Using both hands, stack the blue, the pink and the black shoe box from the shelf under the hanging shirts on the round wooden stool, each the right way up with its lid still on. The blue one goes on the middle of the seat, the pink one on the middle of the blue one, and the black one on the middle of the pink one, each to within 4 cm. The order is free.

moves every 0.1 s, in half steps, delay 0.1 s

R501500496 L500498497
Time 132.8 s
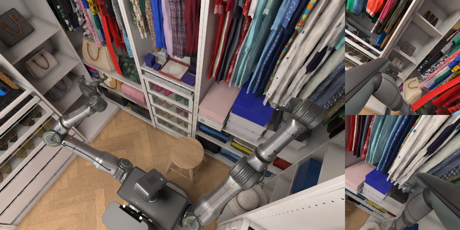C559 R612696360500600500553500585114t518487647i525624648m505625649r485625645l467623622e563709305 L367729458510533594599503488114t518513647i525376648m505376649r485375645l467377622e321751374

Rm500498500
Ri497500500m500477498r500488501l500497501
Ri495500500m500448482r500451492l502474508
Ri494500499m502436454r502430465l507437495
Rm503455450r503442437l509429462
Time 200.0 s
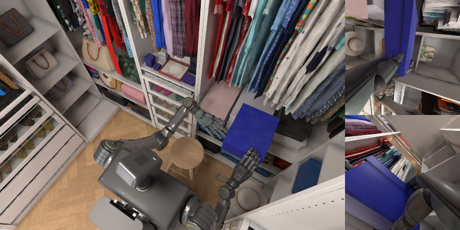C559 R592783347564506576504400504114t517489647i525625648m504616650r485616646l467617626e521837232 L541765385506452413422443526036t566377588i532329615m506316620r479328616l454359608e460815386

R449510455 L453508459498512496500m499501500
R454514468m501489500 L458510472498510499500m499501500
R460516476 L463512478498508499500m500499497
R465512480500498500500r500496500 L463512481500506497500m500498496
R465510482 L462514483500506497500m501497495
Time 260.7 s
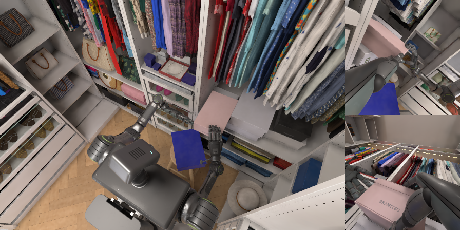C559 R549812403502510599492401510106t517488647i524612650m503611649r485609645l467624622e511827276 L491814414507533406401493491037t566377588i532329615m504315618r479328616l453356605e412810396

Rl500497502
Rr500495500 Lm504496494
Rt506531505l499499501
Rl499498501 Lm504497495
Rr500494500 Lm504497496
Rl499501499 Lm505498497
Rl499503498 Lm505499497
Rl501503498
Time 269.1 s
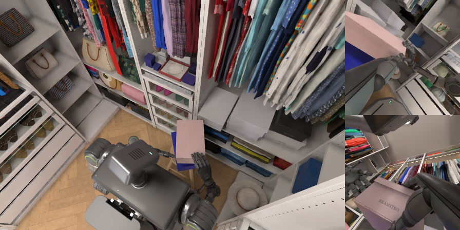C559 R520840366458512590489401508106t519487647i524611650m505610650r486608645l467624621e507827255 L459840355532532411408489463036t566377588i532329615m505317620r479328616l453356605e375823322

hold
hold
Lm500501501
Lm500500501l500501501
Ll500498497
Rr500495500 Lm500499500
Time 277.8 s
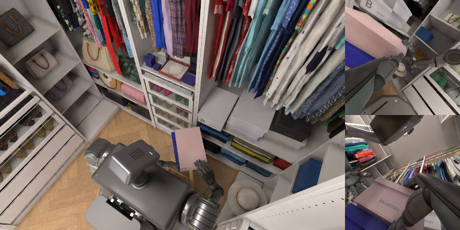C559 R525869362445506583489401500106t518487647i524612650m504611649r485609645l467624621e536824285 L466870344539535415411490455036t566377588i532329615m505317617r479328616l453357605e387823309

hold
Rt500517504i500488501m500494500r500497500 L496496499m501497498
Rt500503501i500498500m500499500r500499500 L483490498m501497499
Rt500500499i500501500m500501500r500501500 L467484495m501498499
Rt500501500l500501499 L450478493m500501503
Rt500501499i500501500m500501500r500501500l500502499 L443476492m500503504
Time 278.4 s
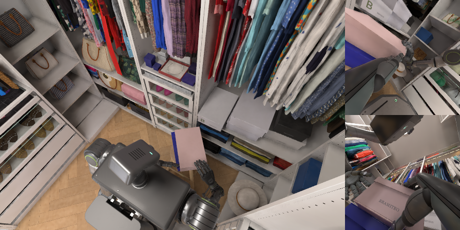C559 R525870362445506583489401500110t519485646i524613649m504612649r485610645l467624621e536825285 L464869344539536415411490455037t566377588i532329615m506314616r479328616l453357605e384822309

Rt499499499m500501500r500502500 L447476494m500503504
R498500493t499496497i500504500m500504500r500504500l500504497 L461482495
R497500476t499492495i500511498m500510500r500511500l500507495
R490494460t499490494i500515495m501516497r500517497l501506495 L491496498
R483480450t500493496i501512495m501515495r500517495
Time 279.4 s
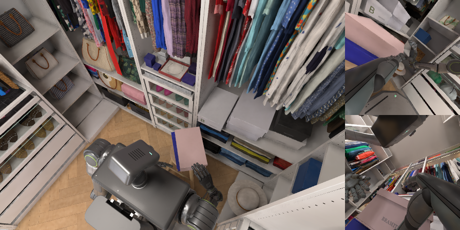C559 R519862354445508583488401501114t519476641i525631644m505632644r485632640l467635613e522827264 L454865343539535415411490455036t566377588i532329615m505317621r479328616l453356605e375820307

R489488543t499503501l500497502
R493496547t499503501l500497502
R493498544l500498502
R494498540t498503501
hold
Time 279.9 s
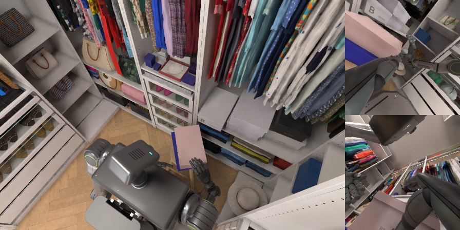C559 R516859363445507583489401501114t519478642i525631644m505632645r485632640l467631617e520828270 L454865343539535415411490455036t566377588i532329615m505317621r479328616l453356605e375820307

Rt498502501
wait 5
R499498502
hold
hold
hold
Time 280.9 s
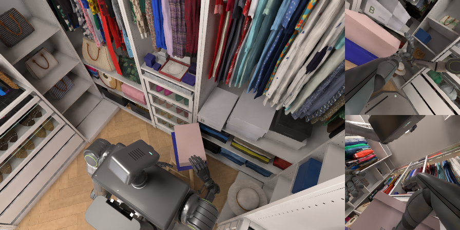C559 R516858366445507583489401501114t518480643i525631644m505632645r485632640l467630618e520828271 L454865343539535415411490455036t566377588i532329615m505317621r479328616l453356605e375820307

R501496487
R502492473t499500500
R504488453
R506484444t501499500
R505484446
R504486459
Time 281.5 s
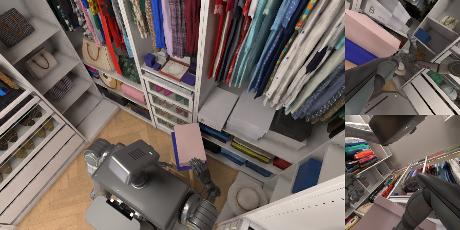C559 R517857359445507583488401501114t517480643i525631644m505632645r485632640l467630618e518828264 L454865343539535415411490455036t566377588i532329615m505317621r479328616l453356605e375820307

R503492476
hold
R500498497
hold
hold
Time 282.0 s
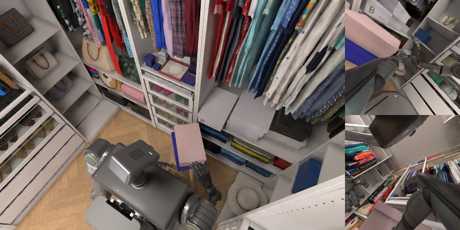C559 R517855354445507583489401501114t518479643i525631644m505632645r485632640l467630618e517827259 L454865343539535415411490455036t566377588i532329615m505317621r479328616l453356605e375820307

Ri499500500m500499500
Rt500502501i498498501m500482501r500490502l500499501
Rt500505503i495496503m500447489r500453498l502474510
Rt500507503i494494503m502427458r502422468l506435501
Rt500506503i495494503m502445450r503433444l508422468
Rr502467445l505449445 Ll500501501
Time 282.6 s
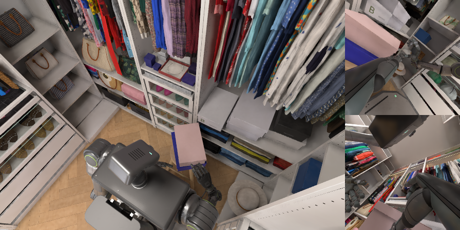C559 R517855354445507583489401501087t518486646i519624648m506557608r487554610l472563617e517827259 L454865343539535415411490455036t566377588i532329615m505317621r479328616l453356605e375820307

Rr501494470l503483458 Ll499498497
Rm501498492l501499481
Rm501499494l501500495 Ll499496495
Rr500500498l500501497 L500498500
R498488499m500500498l500500498e500490500 L500488500e500490500
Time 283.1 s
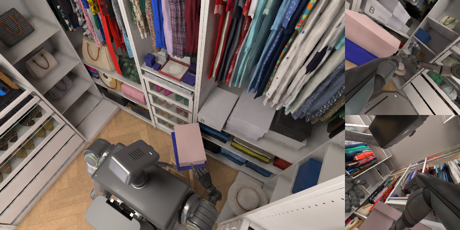C559 R517855354445507583489401501083t518487647i518624648m508552590r488548580l475546573e517827259 L454865343539535415411490455036t566377588i532329615m505317621r479328616l453357605e375820307

R498472499l500500499e500472500 L500472500e500474500
R498452499e498456499 L500454497e498456499
R500440497e498448496 L500440497l501501501e500448497
R500438497e497446495 L500438497l500498497e498446496
R501440498e498448496 L500440500e498448499
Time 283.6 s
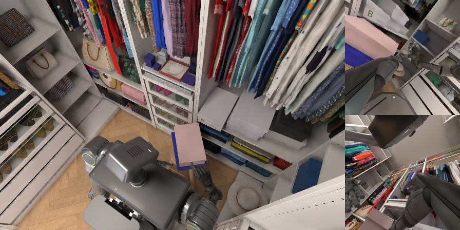C559 R517845354445507583489401501083t518487647i518624648m507552588r488548578l474546571e517819258 L454855343539536415411490455036t566377588i532329615m505317621r479328616l454358607e375811306

R500446500e500450500 L498446499e500450500
R500450500e502450501 L498450499e500450500
R498460499e506450508 L498460499e503450503
R498476499e508464509 Le502466504
hold
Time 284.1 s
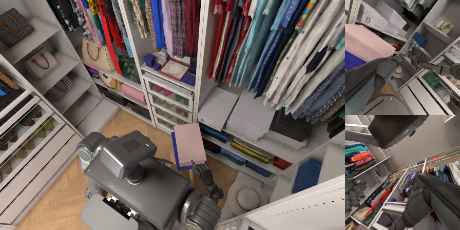C559 R517836354445507583489401501083t518487647i518624648m507552588r488548578l474546571e517810258 L454845343539535415411490455036t566377588i532329615m505317621r479328616l453357606e375802306

L500498500
hold
hold
hold
Ll499497496
hold
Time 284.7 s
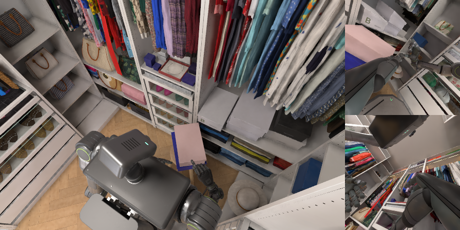C559 R517835354445507583489401501083t518487647i518624648m507552588r488548578l474546571e517807259 L454845343539535415411490455036t566377588i532329615m505317621r479328616l453357605e375800307

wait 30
R515490492506508500500t500504501i500497501 L510492504500502497500
R534480482511516502500t500506501i500495501 L521484510498504496500
R559468472517530502500i500495501 L537472519497506492500
R576458468521540503500t500503501i500496501 L549466527495508490500
R593450470526550504500t500502501i500496501 L558458534494512489500
R605446475527556505500t500508502i500491502m500500499r500500499l501500499 L562456541491514489500
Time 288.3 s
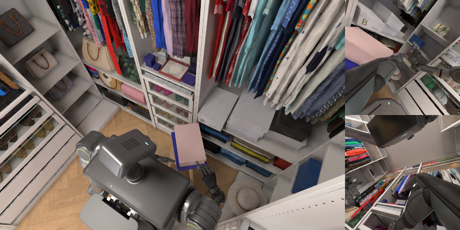C559 R527830350458499591489401494075t518493648i518618649m507552588r488548578l474546571e518807254 L460841346538532413409493458036t566377588i532329615m505317621r479328616l453357605e379802311

R614446483524560505500t500501500i500499500m500501500r500500501l501500500 L564454545487516491500
R619450492522562506500t500502499i500498499m500500501r500500501 L565456547485516492500
R625456503516564506500i500499499m500500501 L565456547484516494500
R631462514512566508500t500503499i500496499 L567458548483516495500
R635470525506566511500t500504500i500495500 L567460548480516498500
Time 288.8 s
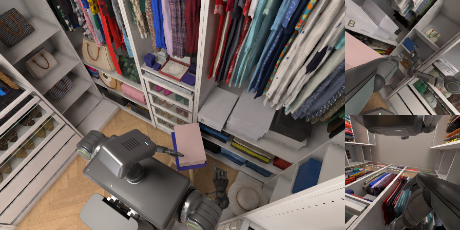C559 R554818348500482598487403482067t518497648i518612649m507552589r488548579l475546571e520806248 L474831355529521407405496470036t566377588i532329615m505317621r479328616l453357605e392807327

R638478536501566514500t500506500i500494500 L567460548477516501500
R641486546494564516500t500505500i500494500 L568462547478516504500
R641492554488562516500t500506500i500495500 L570462545476516506500
R639498563483558517500i500495500 L571462543475516507500
R638500570479554518500t500505500i500495497 L574462540475516507500
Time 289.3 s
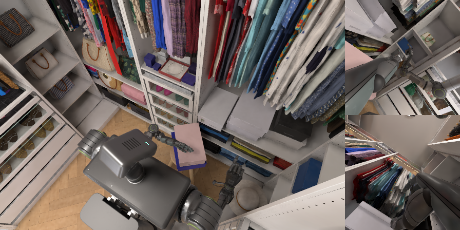C559 R587814356547485587489401489055t518504648i518604649m507552589r488548579l475546571e526807254 L488822366516505401402491484036t566377588i532329615m505317621r479328616l453357605e408807346

R637500575476550519500t500504500i500495495 L575462536475516510500
R634500575473546519500t500504499i500496493 L576464532475516513500
R625496570473540519500t500504496i500497493 L577464528474516514500
R615492563476534519500t500505493i500496493 L579462522476516516500
R599490557480526517500t500505492i500496493 L579462516474516517500
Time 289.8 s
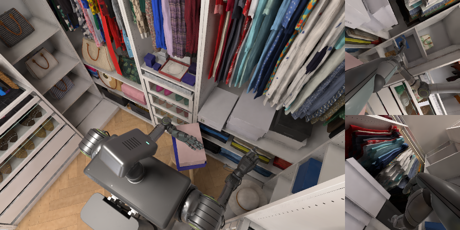C559 R622816372577508563503401510043t518512646i518595640m507552589r488548579l475546571e539805271 L507812375502483402402480501036t566377588i532329615m505317621r479328616l453357605e430801365

R584490555485518511500t499505492i500496493 L580462512476516519500
R572492558491510508500t500505490i501497493 L581462505477514520500
R561494561t501505491 L581462502479516521500
R551494563t501505494i500499500 L581460496479516524500
R539496561t500506500i501494498m500500497r500500498l500501498 L579460492480516525500
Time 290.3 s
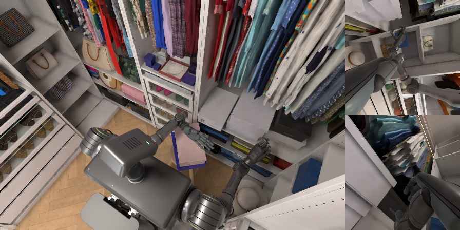C559 R639815383582519554511402517032t519521632i519589630m507552589r488548579l475546571e549802282 L523804377495466406407468517036t566377588i532329615m505317621r479328616l453357605e444793374

R523496552t500500499i500500499m500500499r501500500l500500499 L576460486483516525500
R506496542t500500501i500499500 L572460481485516524500
R494496534t501498497i500503500m500500502r500500501l500500501 L564462482487514524500
R491496532m500500501 L554464481490512521500
R491496532t500499498 L539472486494508516500
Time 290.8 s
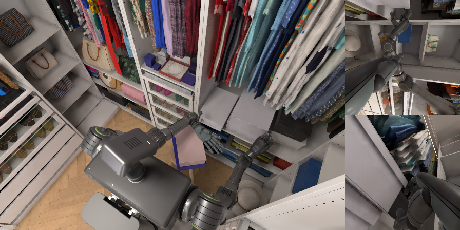C559 R644815394582519553511402518028t519523630i519587630m507552588r489548579l475546571e555797295 L540795375491451413417455534036t566377588i532329615m505317621r479328616l453356605e461782380

R489496530 L529478488497506513500
R490496526 L514486493
R492494522i500501501
R495496512 L498496499500500500500
hold
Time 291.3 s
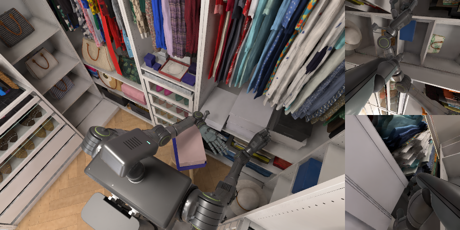C559 R642815401582519553511402518030t519523628i519589630m507552588r488548579l474547571e555795302 L547791373491447415424449539036t566377588i532329615m505317621r479328616l453356605e466777381

hold
R497496500
R497496500
hold
Ri500500499
R497496500 L493496499
R494494500
L493496499
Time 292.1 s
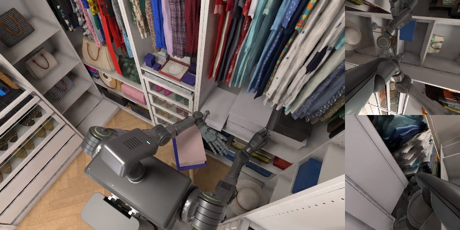C559 R642815401582519554511402518030t519523628i519589629m507552588r488548579l474547571e556795302 L547791373491447415423449540036t566377588i532329615m505317621r479328616l453356605e466777382

hold
R498496499
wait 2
R512486492i499500501
R529476485500502497500
R554462475500504497500
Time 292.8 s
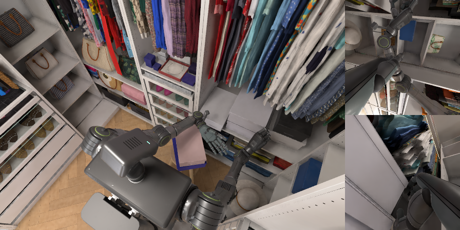C559 R643814401582519553511402518030t519523628i519589629m507552588r488548579l474547571e556795302 L547791373491447415423449540036t566377588i532329615m505317621r479328616l453356605e466777381

R570454468498506499500i500499500
R578446465498506499500
R577446464498506499500
R565454469
R548464476
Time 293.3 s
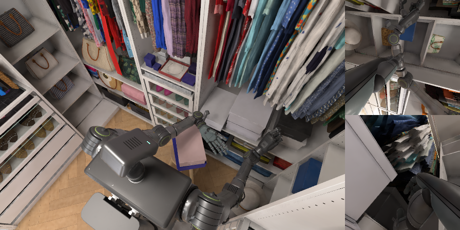C559 R658805395584519550511402518030t519523628i519588630m507552588r488548579l474547571e565792297 L547791373491447415423449540036t566377588i532329615m505317621r479328616l453356605e466777381

R525478487
R511488494501502498500
Ll500501501
Ll500498497
hold
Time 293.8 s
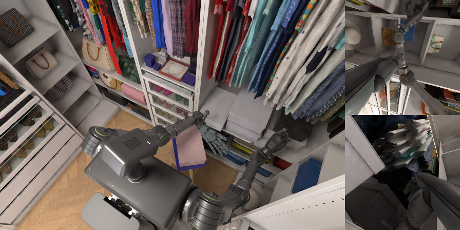C559 R665801392585518549510402518030t519523628i519588630m507552588r488548579l474547571e569790295 L547791373491447415423449540036t566377588i532329615m505317621r479328616l453357605e466777381

Ll499496495
hold
hold
R496498499
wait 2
R497496497
Ll500501501
Ll500498497
R502496504
R508498515500498500500 Ll499496495
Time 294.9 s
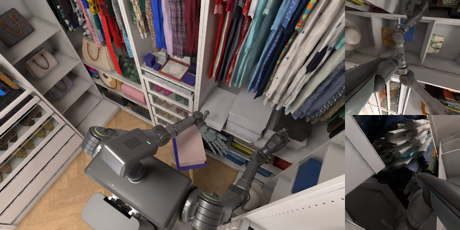C559 R665801392585518549510402518030t519523628i519588630m507552588r488548579l474547571e569790295 L547791373491447415423449540036t566377588i532329615m505317621r479328616l453358607e466777381

R514498526500496500500
R519498533 L496496499
R519496533
R516496530
R510496522
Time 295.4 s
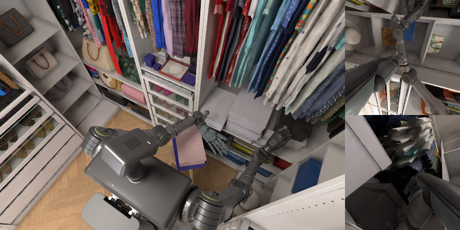C559 R669802397584518551510402518030t519523628i519588630m507552588r488548579l474547571e573785303 L547791373491447415423449540036t566377588i532329615m505317621r479328616l453356605e466777381

hold
R499494504
hold
hold
Ll500501501
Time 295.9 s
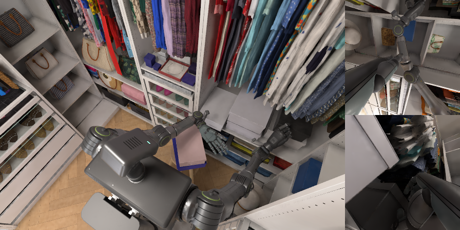C559 R670802400584518551510402518030t519523628i519588630m507552588r488548579l474547571e574782308 L547791373491447415423449540036t566377588i532329615m505317621r479328616l453356605e466777381

Ll500498497
hold
Ll499496495
hold
R496494499
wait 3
R499496502
R500496506
hold
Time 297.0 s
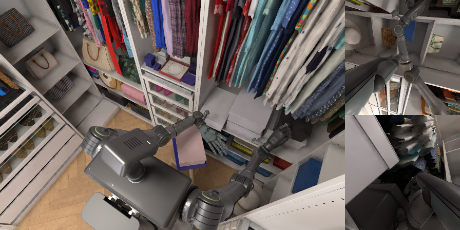C559 R670801401584518551510402518030t519523628i519588630m507552588r488548579l474547571e574782309 L547791373491447415423449540036t566377588i532329615m505317621r479328616l453356605e466777381

hold
hold
hold
R499496502
R500494506 Ll500501501
R502494507 Ll500498497
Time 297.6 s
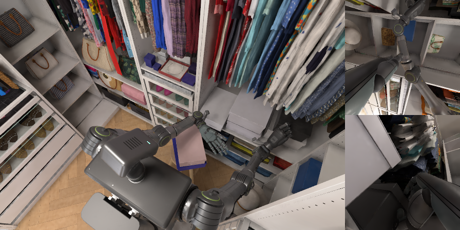C559 R671801402584518551510402518030t519523628i519588630m507552588r488548579l474547571e575780311 L547791373491447415423449540036t566377588i532329615m505317621r479328616l453357605e466777381

R499494504
hold
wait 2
Rt501503500i501497500
R497494500t500502500i500498500r500500499l501500499
Rt501506499i501495498m500500497r500501497l501500498
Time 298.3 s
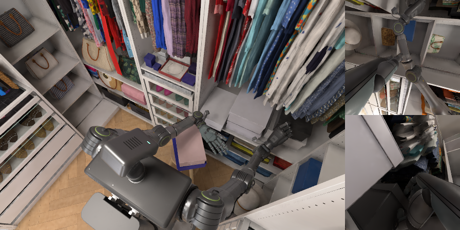C559 R672801403584518551510402518027t519524628i520586630m507552588r488548579l475547571e576779313 L547791373491447415423449540036t566377588i532329615m505317621r479328616l453357606e466777381

Rt501510498i501492497m500500496r500500496l501500497
Rt501510498i501491497m500500496l501500497
Rt501506499i501495499m500500496r500500497l501501497
R497494500t501504499i501496499m500500496r500500497l501501497
R497494500t500503500i500497500m500500496r500500497l500500497 Ll499497496
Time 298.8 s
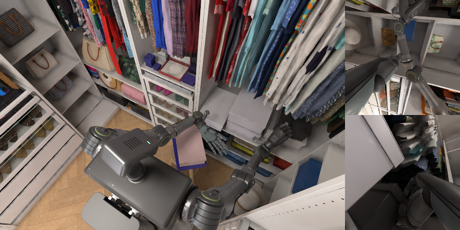C559 R672801403584518551510402518013t520534626i521578627m507552583r488548574l475547567e576779313 L547791373491447415423449540036t566377588i532329615m505317621r479328616l453357606e466777381

Rt501505499i501495499m500500496r500501497l500500497
Rt500497502i499503502m500500507r500500503l500499502
Rt501499501i500500501r500500507l500499506
Rt500502500i500497500m500500504r499500503l500500504
Rt501507498i501492498m500500496r499501497l500501498
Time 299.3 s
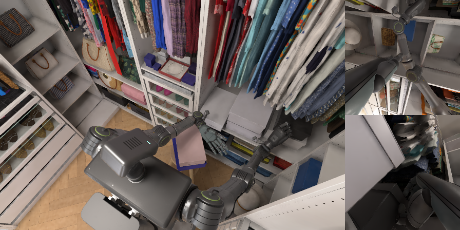C559 R672801403584518551510402518013t520535627i521578629m508552587r489548576l475546569e576778313 L547791373491447415423449540036t566377588i532329615m505317621r479328616l453357605e466777381

Rt501508498m500500496r500500496l501501497
Rt501508497i501492497m500500496r500500497l501501497
Rm500500496r500501497l501501497
Rt501508497r500501497
R495494496m500500496r500501497l500501497
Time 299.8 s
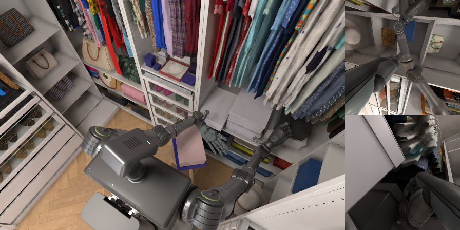C559 R672801403584518551510402518011t520536627i521577629m508552580r488549571l475548564e576778313 L547791373491447415423449540036t566377588i532329615m505317621r479328616l453357605e466777381

R494492495m500500497r500501497
R492492491
R488492487i501491497m500501498r499501498l500501498
R483492483
R479492479500502500500
